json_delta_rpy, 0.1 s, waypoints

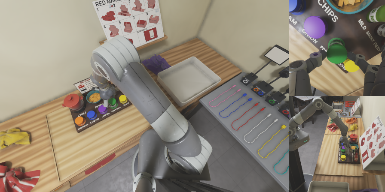R 431 429 115, 0 0 -100, 98 -19 0, 55, tips 0 -40 176, 30 115 165, 0 38 178, -30 116 164. Base. Camera 7 160 921, 51 2 -86, 4 -100 0

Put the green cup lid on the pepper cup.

{"arm": {"position": {"x": -1.1, "y": 0.4, "z": -4.7}, "rotation": {"roll": 0.1, "pitch": 0.0, "yaw": 0.0}, "grip": 0.27, "thumb": {"thumb_x": 0.0, "thumb_y": 1.4, "thumb_z": -0.4}, "index": {"index_x": 0.0, "index_y": 0.6, "index_z": -0.5}, "middle": {"middle_x": 0.0, "middle_y": -3.0, "middle_z": -0.6}, "ring": {"ring_x": 0.0, "ring_y": 0.0, "ring_z": -0.4}}, "base": {"forward": 0.2, "left": 0.0, "turn_left": 0.0}}
